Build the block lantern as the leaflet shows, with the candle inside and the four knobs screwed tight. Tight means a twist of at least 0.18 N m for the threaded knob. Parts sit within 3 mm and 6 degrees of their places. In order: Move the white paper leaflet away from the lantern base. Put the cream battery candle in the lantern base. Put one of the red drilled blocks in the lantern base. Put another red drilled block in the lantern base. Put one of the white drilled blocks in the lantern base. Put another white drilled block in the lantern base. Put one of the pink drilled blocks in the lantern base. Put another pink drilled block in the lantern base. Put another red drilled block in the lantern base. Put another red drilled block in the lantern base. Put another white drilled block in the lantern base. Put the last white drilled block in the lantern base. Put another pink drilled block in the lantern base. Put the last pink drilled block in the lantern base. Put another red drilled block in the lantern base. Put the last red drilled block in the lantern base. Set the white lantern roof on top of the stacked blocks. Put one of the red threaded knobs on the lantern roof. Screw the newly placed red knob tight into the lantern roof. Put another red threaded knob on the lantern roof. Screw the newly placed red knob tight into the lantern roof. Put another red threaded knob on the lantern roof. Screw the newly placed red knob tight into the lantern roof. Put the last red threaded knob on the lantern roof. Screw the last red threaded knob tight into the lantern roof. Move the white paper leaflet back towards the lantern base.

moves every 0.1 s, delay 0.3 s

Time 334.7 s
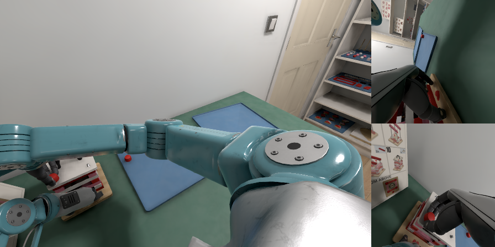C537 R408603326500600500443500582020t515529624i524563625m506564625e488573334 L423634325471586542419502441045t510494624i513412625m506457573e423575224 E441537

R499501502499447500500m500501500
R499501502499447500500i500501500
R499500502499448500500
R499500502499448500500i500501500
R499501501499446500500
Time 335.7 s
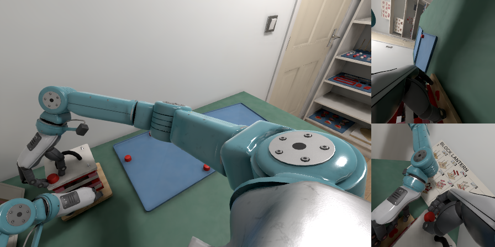C537 R409604326500600500439500421026t516526624i524567625m506567625e489564339 L423634325471586542419502441045t510494624i513412625m506457573e423575224 E441537

R499501501501504499500t500512496i499497498m500497498
R499501502501522499500i499496499m500496499
R500501501500529500500t500512497m500496499
R499501500500536500500t502510497i500496499e538517526
R499500501500546500500i500495499
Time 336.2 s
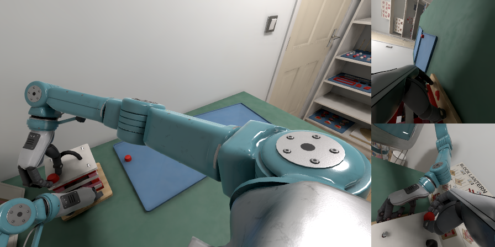C537 R409604326500600500472500404020t516530624i523564624m506564624e478558330 L423634325471586542419502441045t511494624i513412625m506457573e423575224 E441537

R500501500500551500500
R500501499500552500500t502511497i499495499m500496499e528515510
R499500499499552500500
R499500500499553501500
R499501500500553500500
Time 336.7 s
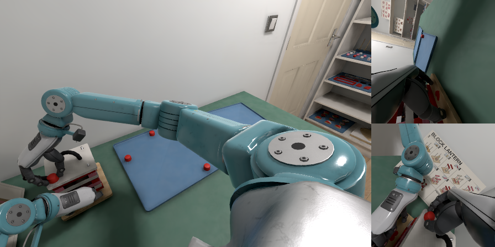C537 R409604326501600501420501439018t515531623i524565625m506563624e497566343 L423633324471586542419502441045t510495624i513412625m506457573e422575224 E441537

R499501500500554500500
R498500499500555500500
R498500500500556499500e465502475
R498500500500535499500t502506498i499497499m500498499
R499500500501493499500t500501500i500499500m500499500
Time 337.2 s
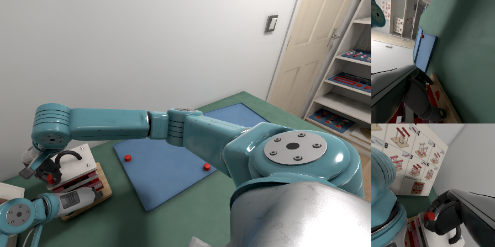C537 R409604326500600500405500530018t515531624i524564625m506563624e498572341 L423633324471586542419502441045t511495624i513412625m506457573e422575224 E441537

R499500501500460499500t501499500i500501500m500501500
R500501501500447499500t500499500i500502500m500502500e529492522
R500501501500446500500t500499500i500503500m500503500
R500501501499447500500i500502500m500501500
R499501502499447500500t500499500i501500500
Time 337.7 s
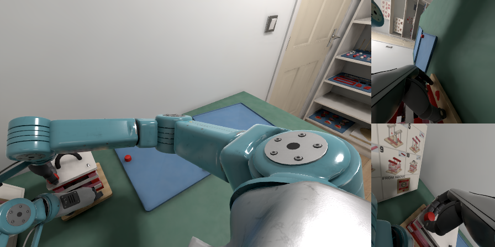C537 R409604326500600500419500559020t514529624i524565625m506564625e494572339 L423634324471586542419502441045t511495624i513412625m506457573e422575224 E441537

R499501502499447500500i500499500
R499500502499448500500
R498500502499447500500
R498501501500448500500t500502501i500498501m500498501
R499501500500457500500t501501500i500501500m500499500
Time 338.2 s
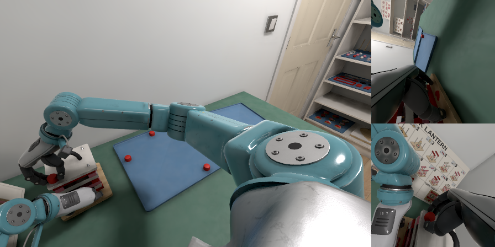C537 R409604326501600500406501466023t515528624i524566625m506566625e500568344 L423634325471586542419502441045t510494624i513412625m506457573e423575224 E441537

R499501501500466500500t500499500i500501500
R499501502500471500500t500502500i500499500m500499500
R499501501501482500500t500507498i499496499m500497499
R500501501501504499500t501512497i499493499m500494498
R500501501501521499500t501514497i499494499
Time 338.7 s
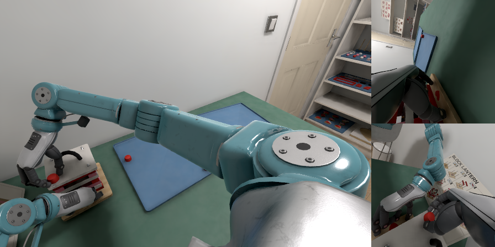C537 R408604326500600499461499408023t515528624i524566625m506565625e482560334 L423634325471586542419502441045t511495624i513412625m506457573e423575224 E441537

R500501501500528500500t501513497m500495498
R500501501500536500500e537516526
R500501501500546500500t502511497
R500501500500552500500t502509498i499496499m499496499
R500501500499553500500t502508498i500497499m500497499e527516510
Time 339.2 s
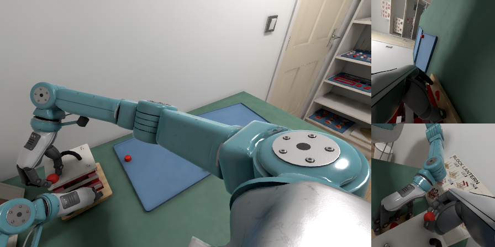C537 R408604326500600500453500412018t515530624i524563625m507564625e485562336 L423634324471586542419502441045t511495624i513412625m506457573e423575224 E441537

R500501500499552500500t502506498i500498499
R499501500500552500500t502505498m500498499
R499501500500553500500t502504499m500497499
R499501500500554500500t502507499m500496499
R499501500500555500500t502511498i499495499m500494498
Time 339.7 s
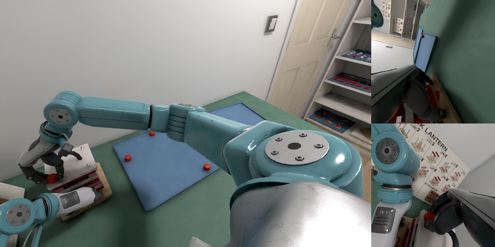C537 R409603326501600500402501483019t514530624i524564625m507564625e501569344 L423634324471586542419502441045t510495624i513412625m506457573e423575224 E441537

R498501500501556499500t502512497m499493498e466501476
R498501500501536499500t501506498i499497499m500496499
R499501500501493499500t500500499i500500499m500499500
R500501501500460499500t501499500i500502500m501501500
R500501502500447500500t500498500i500503500m500502500
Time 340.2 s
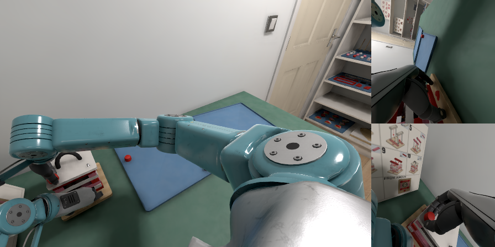C537 R409604326500600499431501572018t515530624i524563625m507564625e492572337 L423634324471586542419502441045t511495624i513412625m506457573e422575224 E441537

R500501502500445500500t499498500i500503500m500503499
R499500502500446500500t499498500m500502500
R499500502499448500500t500498500m500502500
R499500502499448500500m500501500
R499501503499447500500i500501501
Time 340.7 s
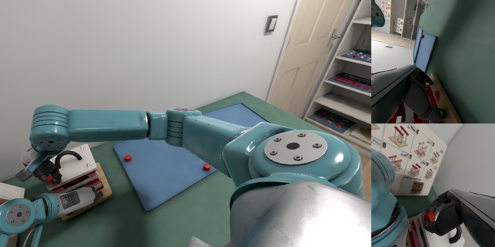C537 R409604326501600500403501523023t515528624i524566625m507567625e500571343 L423634325471586542419502441045t510495624i513412625m506457573e423575224 E441537

R498501502499446500500
R498501501499449500500t501503500i500498500m500497500
R498500500500458500500t501504500i500496500m500496500
R499500501500466500500t500501500i500498500m500499500
R499501501501470500500t500503500i500499500
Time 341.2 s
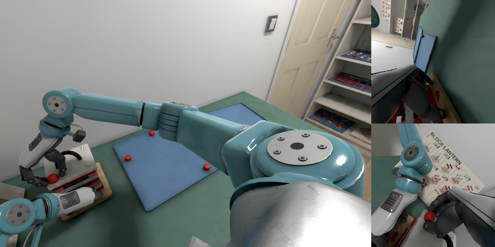C537 R409604326501600500420501441027t515526624i524568625m507568625e494566341 L423634325471586542419502441045t510495624i513412625m506457573e423575224 E441537

R499501501501482500500t500507498i499498499m500499499
R499501501501504500500t501512497i499495498m500496498
R500501501501521500500t501509497i499497499m500497499
R500501501500528500500t501510497i500495499m500497499e534517526
R500501500500536500500t502509498
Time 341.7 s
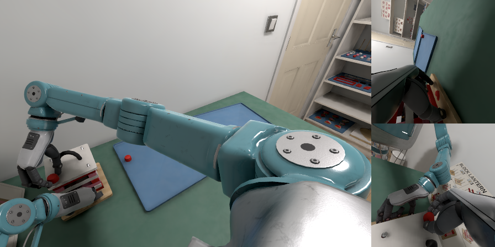C537 R408604326500600499476499403022t515528624i524565625m507566625e477557329 L423634325471586542419502441045t510494624i513412625m506457573e423575224 E441537

R500501500500546499500t502506499i500496499m500498500
R500500500499552500500t503507499
R500501500499553500500t503509498i499496499m499498500e528515511
R500501500500552501500t504511497i499495499m499496499
R499501500500552500500
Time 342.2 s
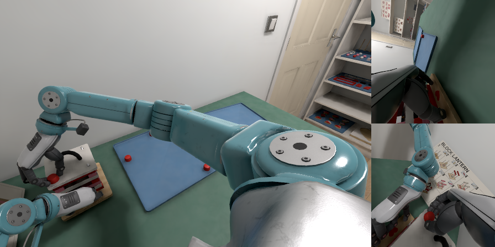C537 R409604326501600501427501432019t514530624i524564625m507564624e493565341 L423634324471586542419502441045t511495624i513412625m506457573e423575224 E441537

R499500500500553500500t504511497i499493498m500495498
R498500500500554500500
R498501500501555500500
R498500500501556500500e465502475
R498500500501546500500
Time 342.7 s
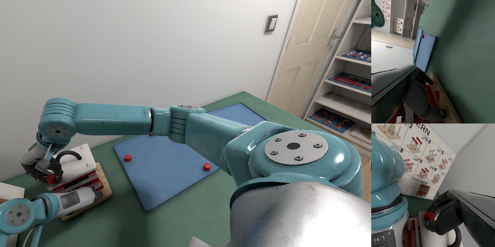C537 R409604326501600499402501520018t514531624i524564625m506564624e500570343 L423633324471586542419502441045t511495624i513412625m506457573e422575224 E441537

R498500500501525499500
hold
hold
Rt504509498i499495499m500496499
Rt502503500i500498500m500498500
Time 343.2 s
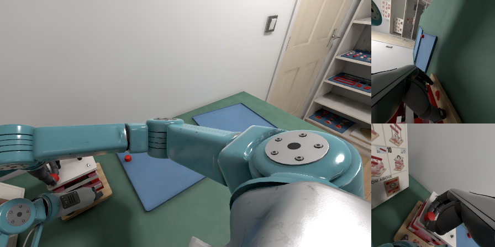C537 R409604326500600499447500585018t513531624i524564625m506563624e488572333 L423634325471586542419502441045t510495624i513412625m506457573e423575224 E441537

Rt500499500i500501500m500501500
Rt500499500i500501500
Rt500498500i500502500m500502500
R499501501i500502500m500502500
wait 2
R499501501500498500500t501499500
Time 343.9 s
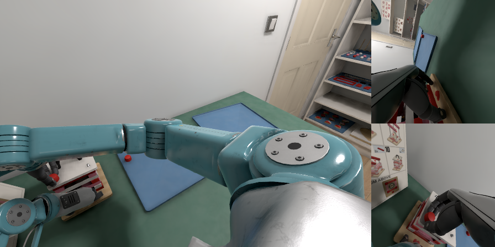C537 R408604326500600500448500585023t513528624i524566625m506566625e487572333 L423634325471586542419502441045t510495624i513412625m506457573e423575224 E441537

R499501501500480500500t501498500m500501500
R500502502500459500500i500501500
R501501502499448500500t501498500e534494526
R500501502499445500500
R499500501499445500500
R500500502499447501500
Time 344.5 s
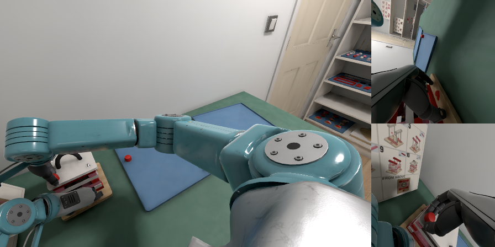C537 R408604326501600500419500559026t514526624i524567625m506568625e492572337 L423634325471586542419502441045t511495624i513412625m506457573e423575224 E441537

R499500502499448501500e501489505
R499500502499449501500
R498500502499449500500
R498500502499447500500
R498501501499452501500t501502500i499498500m500499500
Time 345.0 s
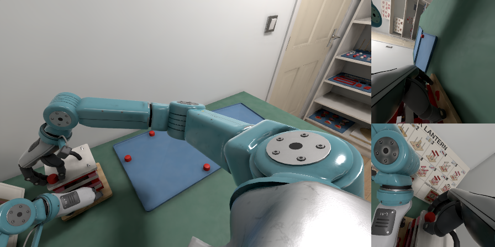C537 R409604326501600501406501467027t515525624i524568625m506568625e501567345 L423634325471586542419502441045t510495624i513412625m506457573e423575224 E441537

R499501500500462501500t501504500
R499501501501469500500t500502500m500498500
R499501501501472500500t500501500m501500500
R499501501501490500500t500506499i500498500m500498500
R499501501501513499500t501511497i500496499m500496499
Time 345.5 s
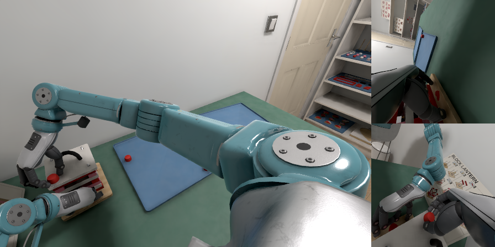C537 R408604326500600499460499408024t515527624i524566625m506567625e484561336 L423634325471586542419502441045t510495624i513412625m506457573e423575224 E441537

R500501502500526499500t501513497i500495499
R500501500500529500500t501513497i499495499m500495499e533515525
R500501500500536500500t503510498m500496499
R500501500500545500500t503507498i499497499m500497499
R500501500499550500500t504508498
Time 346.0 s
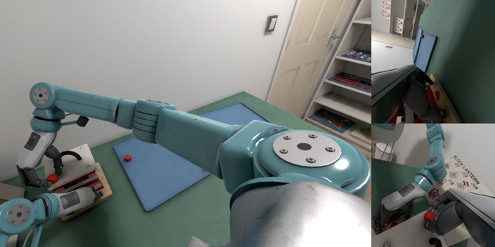C537 R408604326501600500458500409019t514530624i524564625m506564624e483561334 L423634324471586542419502441046t511495624i513412625m506457573e422575224 E441537

R499501500499550501500e525514509
R499500500499551501500t504510497i499496499m499495498e513521499
R499500500499553500500t504511497
R499500500500555500500i499494499m500495498
R498500499500556500500
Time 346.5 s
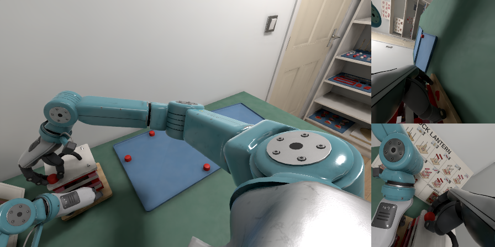C537 R409604326501600501406501466019t514530624i524563625m507564625e500567344 L423634325471586542419502441045t510495624i513412625m506457573e423575224 E441537

R498500499500550500500
R498500500500530500500
Rt507510498
R499500500500502499500
Rt509509498i499497499m499497499
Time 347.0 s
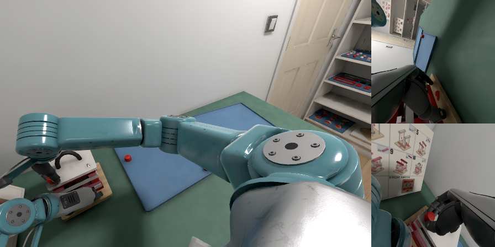C537 R409604326500600499421500562018t511531623i524563625m507564624e495574338 L423634324471586542419502441045t510495624i513412625m506457573e423575224 E441537

hold
Rt509508498
Rt502505499i500498499m500498499
Rt495501500i500499500m500499500
Rt494499500i500501500m501500500
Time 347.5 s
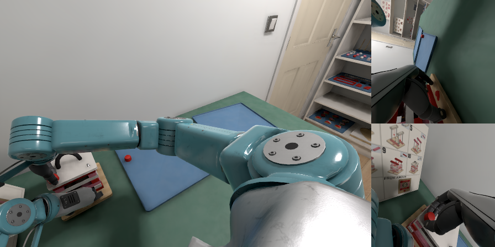C537 R409604326500600500424500565018t517530624i523563625m506564625e494574337 L423634324471586542419502441045t510495624i513412625m506457573e423575224 E441537

Rt495498500i500502500m500501500
Rt497498500i500502500m500502500
Rt498498500i500503500m500503500
Ri500502500
Rt500498500i500502500m500501500
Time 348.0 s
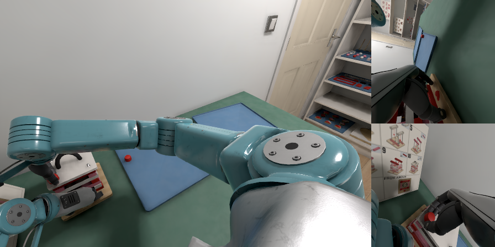C537 R409604326500600500424500565022t513528624i524565625m506566625e493574337 L423634325471586542419502441045t510495624i513412625m506457573e423575224 E441537

Rt502498500
Ri500501500
R499501501500493500500t502499500
R499502501500473500500m500501500
R500502501500454500500t501500500
R501501501500446500500
R500500502499445500500
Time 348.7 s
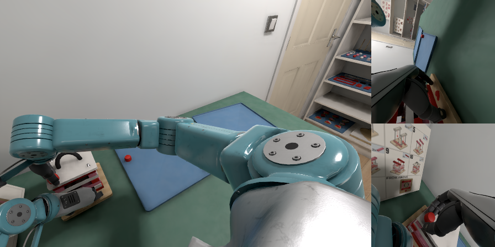C537 R408604326500600500418500558028t514525624i524568625m506568625e494574338 L423634325471586542419502441045t510495624i513412625m506457573e423575224 E441537

R498500502499446500500e500485506
R498500502499447501500
R498500502499447501500
R499500501499447500500t500502500i500499500m500499500
R498500501499454500500t500505500i500496500m500493500
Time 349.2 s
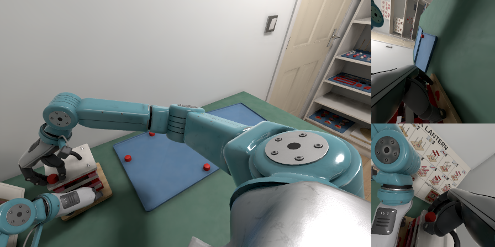C537 R409604326501600501406501466028t515525624i524568625m506569625e500569344 L423634324471586542419502441045t510495624i513412625m506457573e423575224 E441537

R498501501500463500500m500490500
R499501501500469500500t500502500i500496500m500496500
R499501500501472500500t500499500i500496500m500498500
R500501500501482500500i500495500m500501500
R500501501501494500500t500506498i500499499m500498499
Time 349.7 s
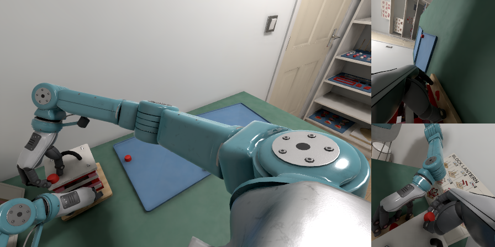C537 R408604326500600499461499408021t515528625i524564625m506562625e484562335 L423634325471586542419502441045t510495624i513412625m506457573e423575224 E441537

R500501502500502500500t502519495i499496498m500493497
R499501502500506499500t502524493i499493497m500490496
R499501502500515500500
R499500501500525500500i499491497m499489495
R500500501500531500500t503522492i498490497m499489495
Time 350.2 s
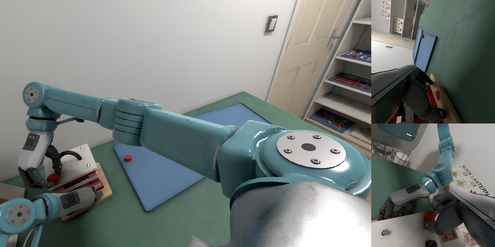C537 R409604326500600499478499402018t515529624i524562625m506562625e475556327 L423634324471586542419502441045t510495624i513412625m506457573e423575224 E441537

R499500501500532500500t506523492i497489497m499487495e533514523
R500500500500532500500t507525490i497489496m499487494
R500500500499530500500t509528489i497488495m499485493
R500500500499520500500
Rt511528489i498488496
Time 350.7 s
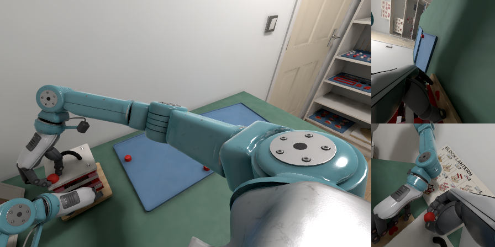C537 R409604326500600500436501423016t511531624i524561625m506562625e489564338 L423634324471586542419502441045t510495624i513412625m506457573e423575224 E441537

R499500501500502500500
hold
R500500501500502500500
R500500500500512500500t512528489
R500500500500522500500
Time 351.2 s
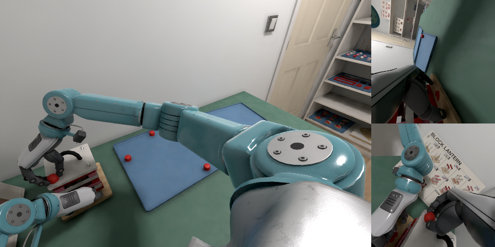C537 R409604326500600500420500440015t510531624i524561625m506562625e496567342 L423634324471586542419502441045t510495624i513412625m506457573e423575224 E441537

R500500500500518500500
Rt513528489
R499500500500502499500
hold
R500500500500501500500t514528488
